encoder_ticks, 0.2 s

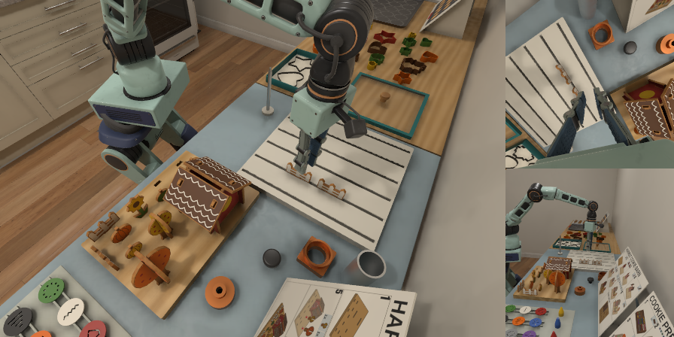R joints 48 41 38 71 -25 76 25, 554 -259 176, -1 0 -100, -60 -80 0, 21. Torso joints 335. Base. Camera 512 -628 609, -12 60 -79, 98 21 0
2591,2518,2475,2853,1769,2914,2337,21,335,0,0,2048

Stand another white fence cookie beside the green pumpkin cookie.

2530,2578,2473,2767,1742,2936,2287,21,335,0,0,2048
